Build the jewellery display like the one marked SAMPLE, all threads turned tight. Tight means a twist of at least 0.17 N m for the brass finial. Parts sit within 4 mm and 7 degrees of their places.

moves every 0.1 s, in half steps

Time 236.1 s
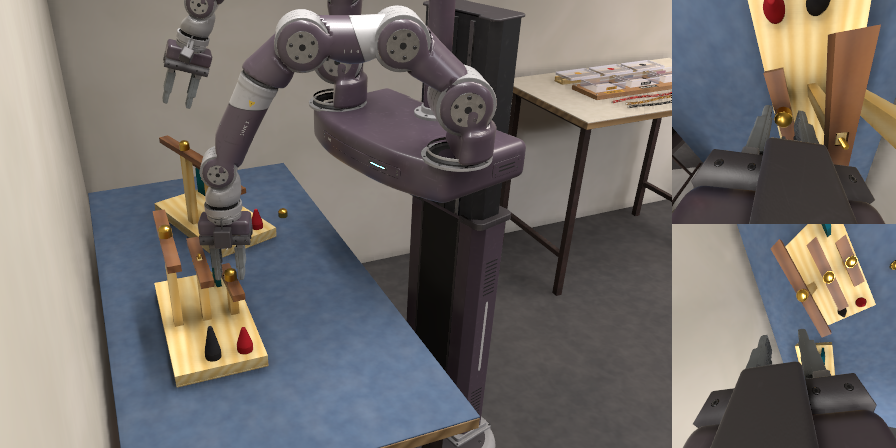C528 R407621623466594500591533525040e478520622 L442680539500600500400500491034e482566540

L504498498500388500500
L502498499500388500500
L502498499500396500500
L503498501498434501500
L503498501498474501500
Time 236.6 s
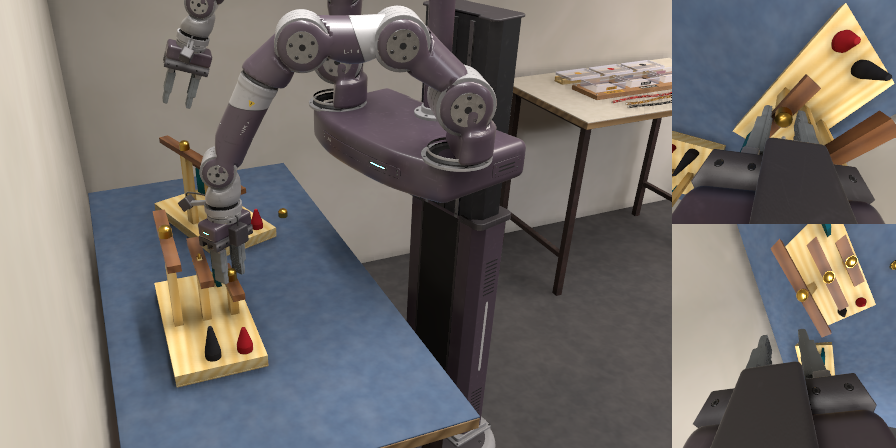C528 R407621623466594500591533525040e478520622 L442680539500600500438500422034e482566540

hold
hold
L504498498501548502466
L504498498500592500500
L502498499500612500500
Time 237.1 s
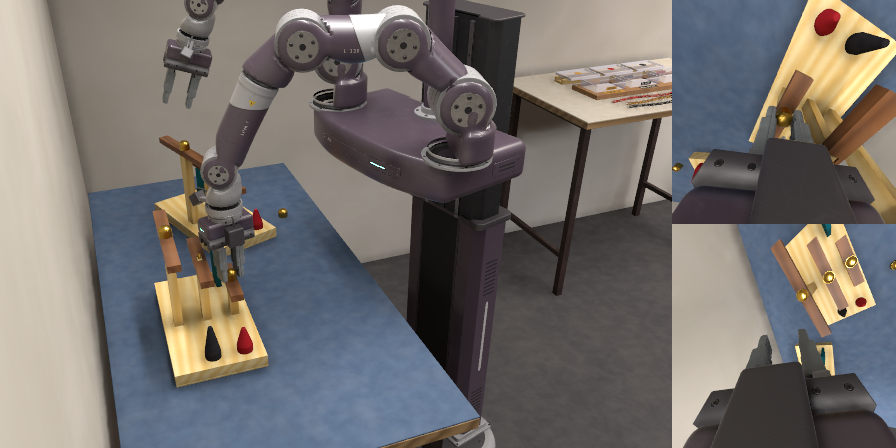C528 R407621623466594500591533525040e478520622 L442680539499600500411499454024e482565541

L502498499500612500500
L502498499500612500500
L502498499500612500500
L502498499500612500500
L502498499500612500500
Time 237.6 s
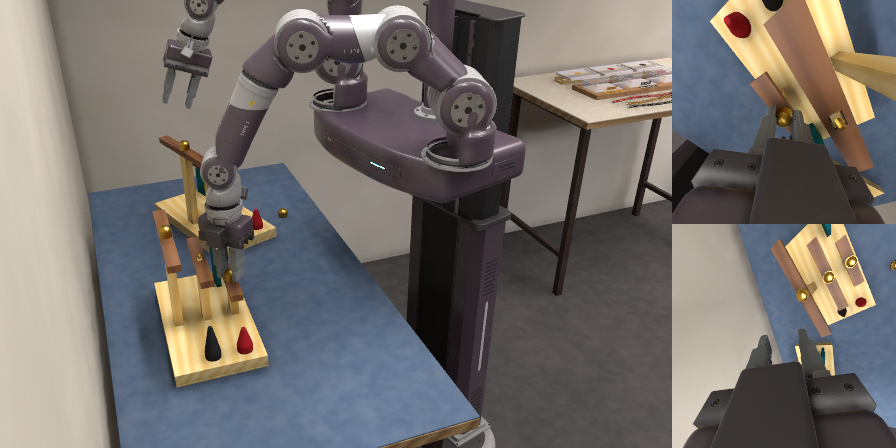C528 R407621623466594500591533525040e478520622 L442680539500600500414500552024e482566540

L503498501500612500500
L503498501500614500500
L503498501500614500500
L502498499500612500500
L502498499500612500500
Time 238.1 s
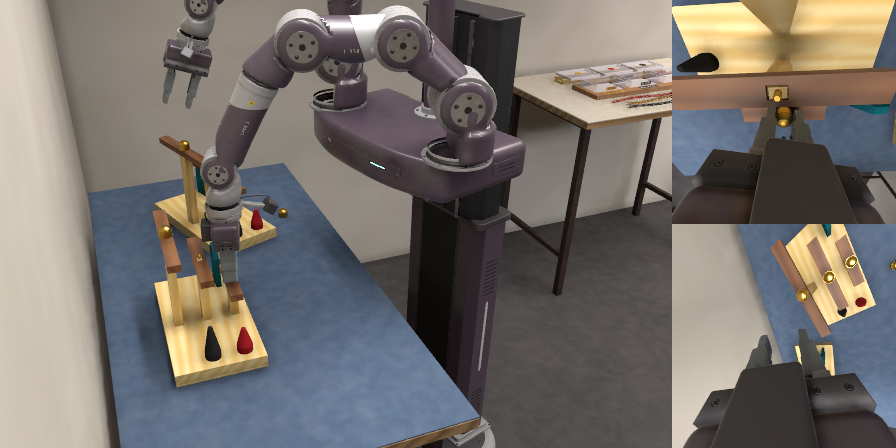C528 R407621623466594500591533525040e478520622 L442680539500600500500500600024e482566541

L502498499502612499500
L502498499500612500500
L503498501501612502500
L503498501501612502500
L502498499500612500500
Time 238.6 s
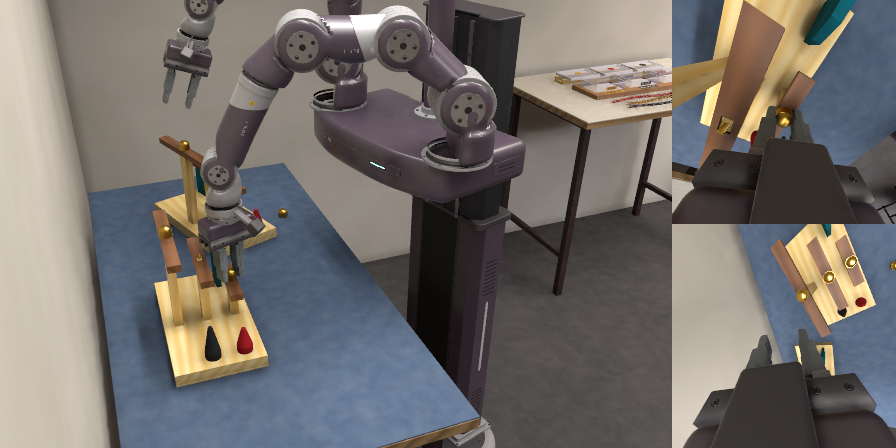C528 R407621623466594500591533525040e478520622 L442680539499600500586500551024e482566540

L502498499500612500500
L504498498500612500500
L504498498500614500500
L502498499500614500500
L503498501500612500500
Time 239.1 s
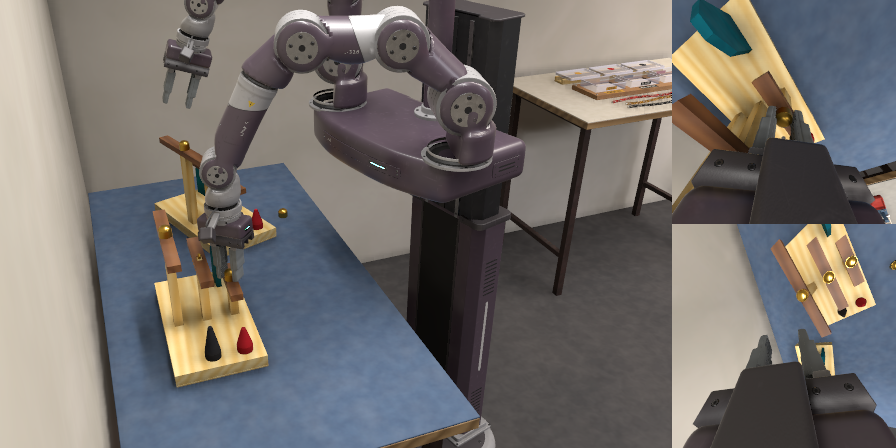C528 R407621623466594500591533525040e478520622 L442680539500600500588500453024e482566540

L503498501501604502500
L504498500501566502500
L502498499501526502500
hold
L502496499500500500500
hold
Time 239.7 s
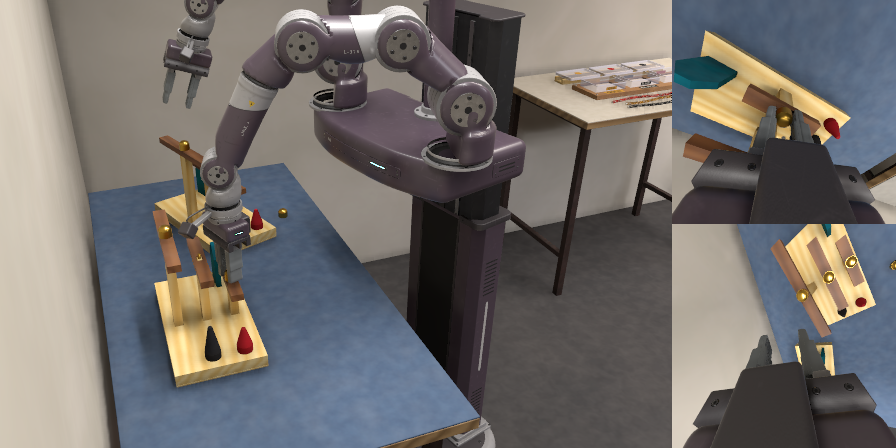C528 R407621623466594500591533525040e478520622 L442680539500600500563500422024e482566540

hold
L503498501500456500510
L503498501500412500500
L502498499500394500500
L504498498500394500500
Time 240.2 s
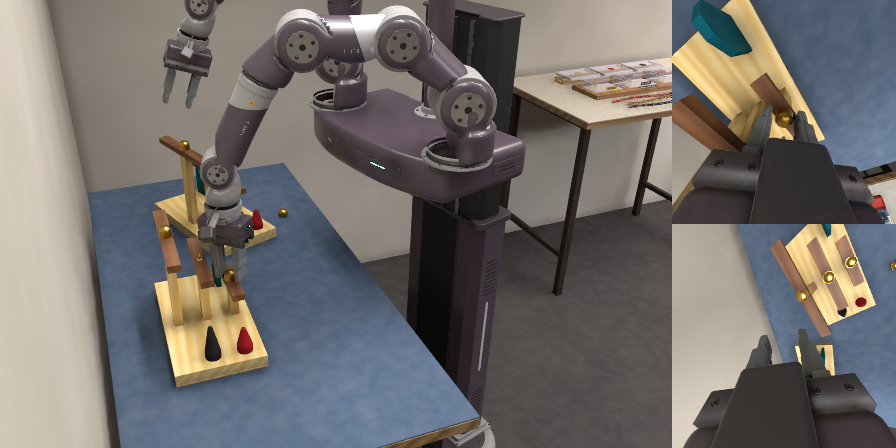C528 R407621623466594500591533525040e478520622 L442680539500600501596500471034e482566540

L504500498500394500500
L503500501500394500500
L503498501498394501500
L502498499498394501500
L502498499500394500500
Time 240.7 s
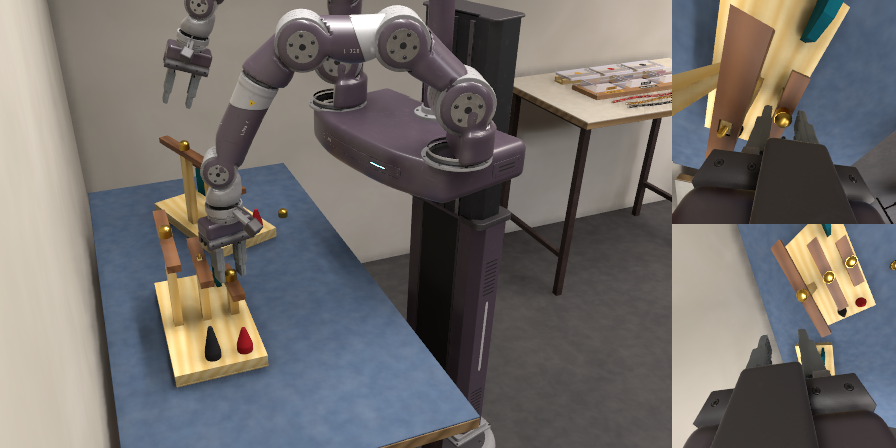C528 R407621623466594500591533525040e478520622 L442680539499600500578501563034e482566541

L502498499500392500500
L502498499500392500500
L504498500500400500500
L504498500501436502500
hold
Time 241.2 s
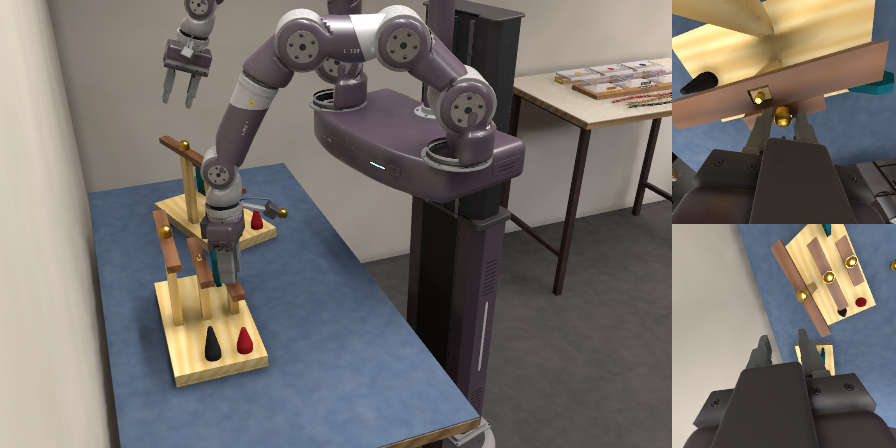C528 R407621623466594500591533525040e478520622 L442680539499600500512500599034e482565541

L502498499
hold
L502498499500500500500
hold
L502498499500500500466
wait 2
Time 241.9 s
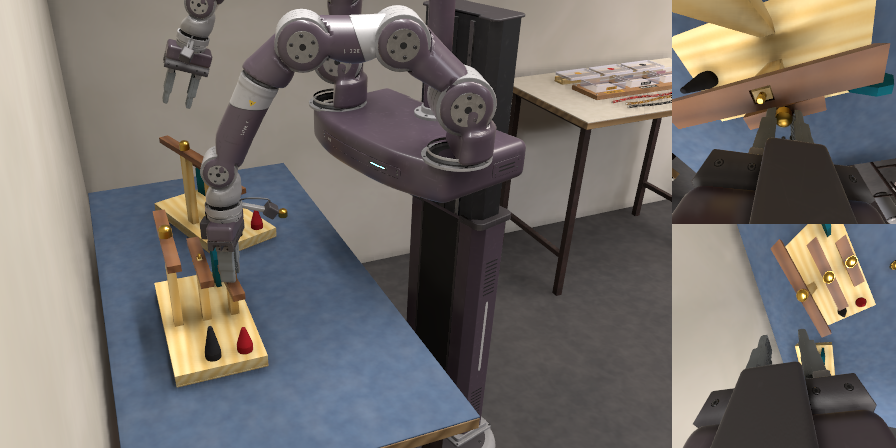C528 R407621623466594500591533525040e478520622 L442680539499600500512500599024e482565540

hold
L503498501500512500500
L503498501500532500500
L502498499500548500500
L502498499500552500500
L502498499500552500500
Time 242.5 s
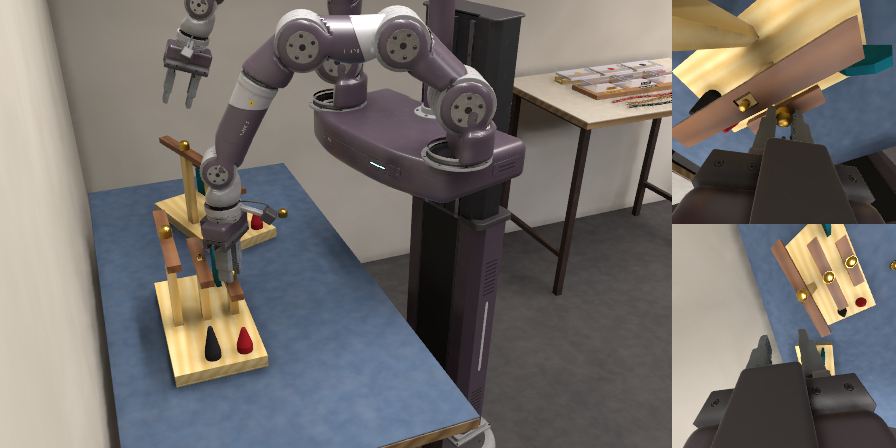C528 R407621623466594500591533525040e478520622 L442680539500600500540500591024e482566540

L503498501500552500500
L504498500501554502500
L504498498501554502500
L502498499500552500500
L502498499500552500500
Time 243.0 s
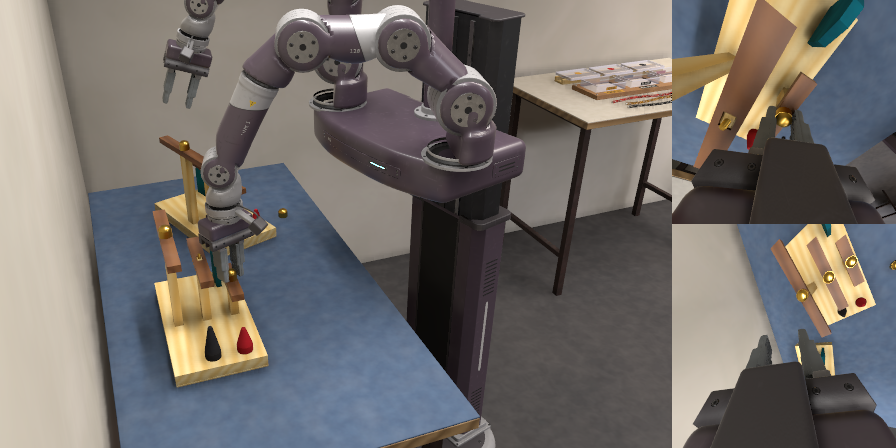C528 R407621623466594500591533525040e478520622 L442680539499600500578500562024e482566540

L503498501500552500500
L503498501500552500500
L502498499500552500500
L502498499500554500500
L504498498500554500500
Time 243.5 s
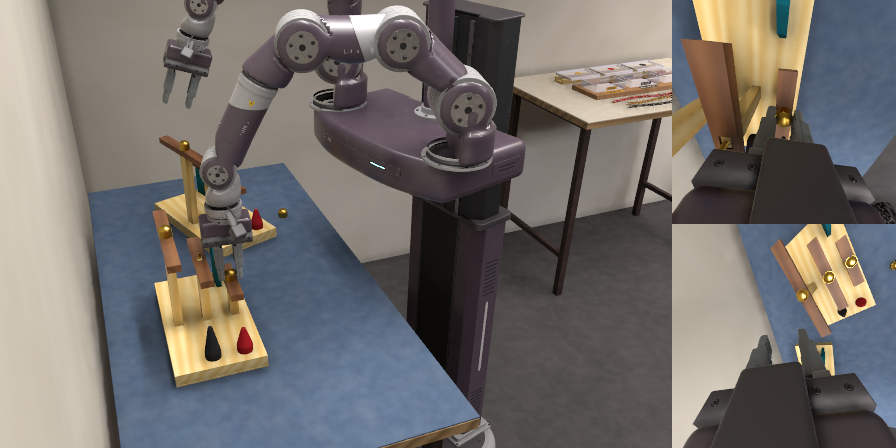C528 R407621623466594500591533525040e478520622 L442680539500600500598500518024e482566540

L504498500500554500500
L502498499500494500500
hold
hold
hold
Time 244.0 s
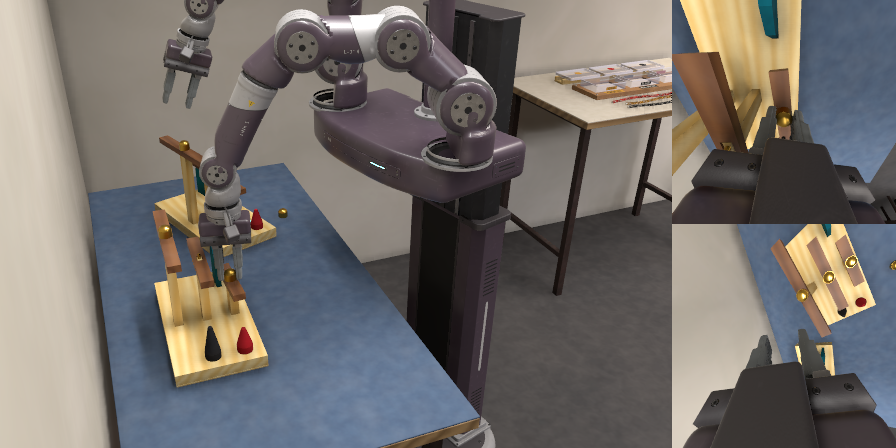C528 R407621623466594500591533525040e478520622 L442680539500600500599500511024e482566540

hold
L503498501500512500500
L503500501500528500500
L502500499500536500500
L504500498501536502500
L504500498501524502500
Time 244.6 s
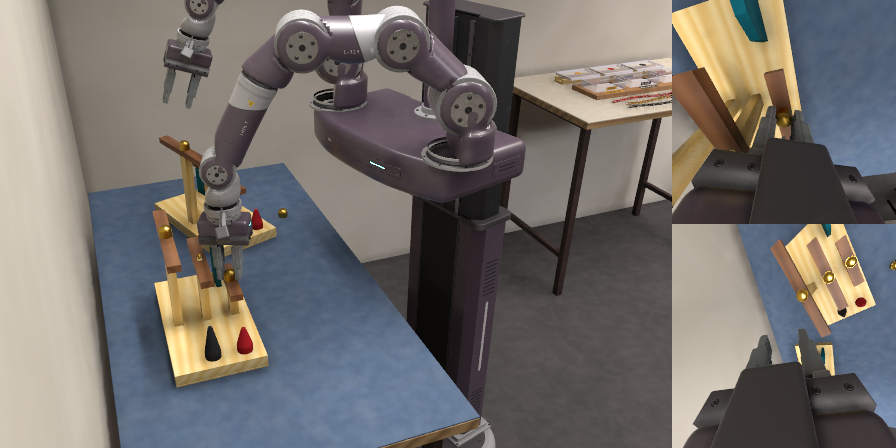C528 R407621623466594500591533525040e478520622 L442680539500600500599500489025e482566540

L502500499500510500500
hold
hold
L503500501500514500500
L503500501500526500500
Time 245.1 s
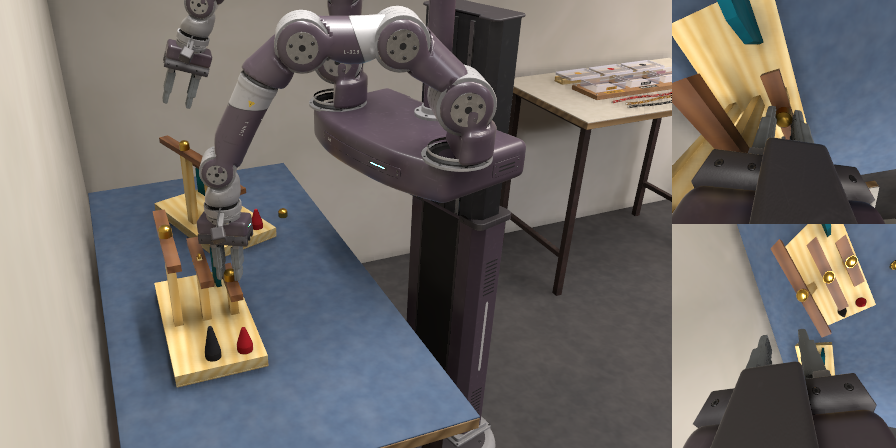C528 R407621623466594500591533525040e478520622 L442680539500600500598500482025e482566541

L502500499501520502500
L504500498501508502500
hold
hold
L502498499500502500520
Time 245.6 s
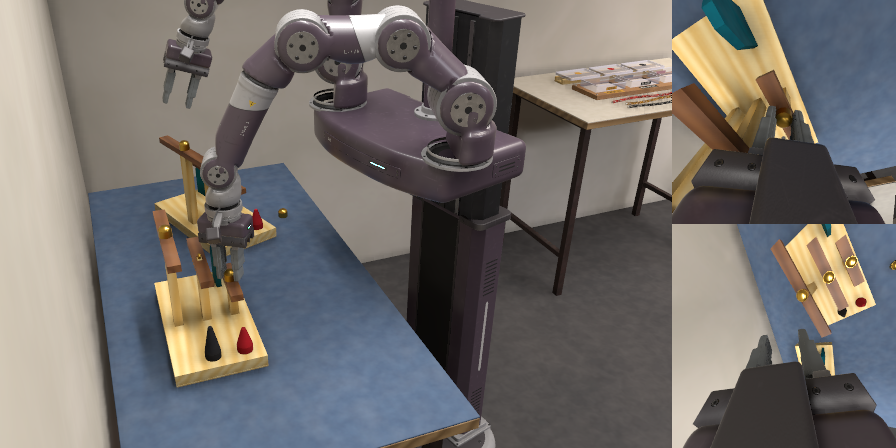C528 R407621623466594500591533525040e478520622 L442680539499600500596501473024e482566540

hold
L502498499500500500500
hold
L503494501
L503486501
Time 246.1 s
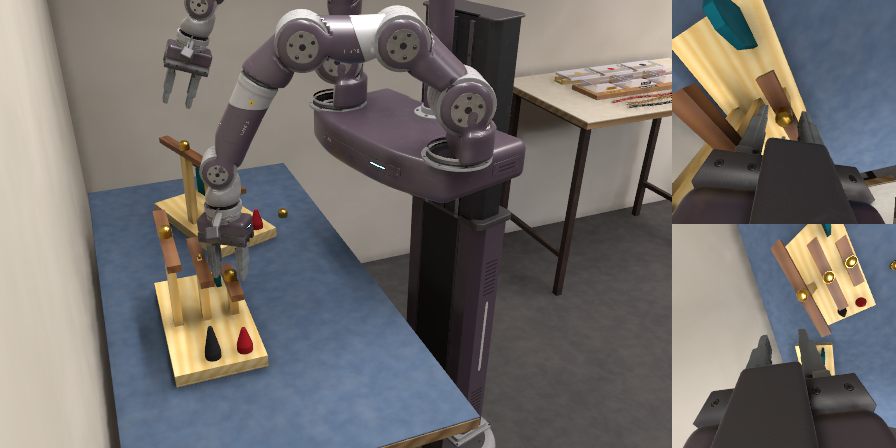C528 R407621623466594500591533525040e478520622 L442679539500600500596500473045e482566540

L503470501500498500500
L503448501500496500500
L502428504500492500500
L500414509500486500500
L500416513499478498500
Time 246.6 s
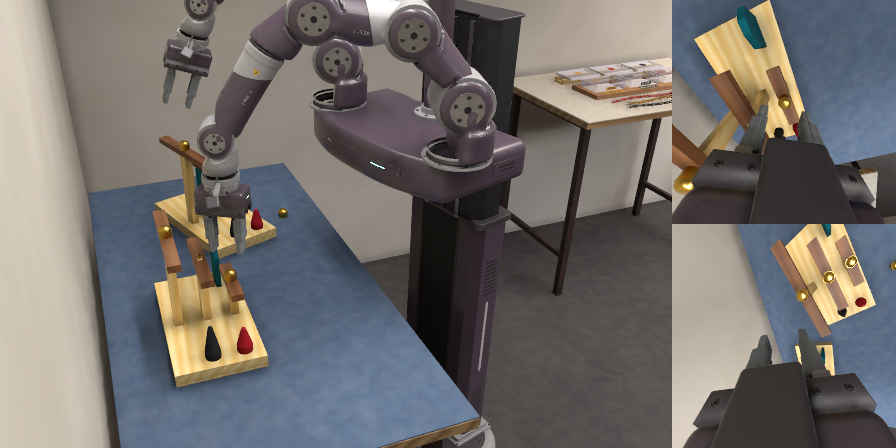C528 R407621623466594500591533525040e478520622 L441663540499600500598501481045e487555541

L498430519499470498500
L497454521500466500500
L498476523500464500500
L500496524500462500500
L498510523500460500500
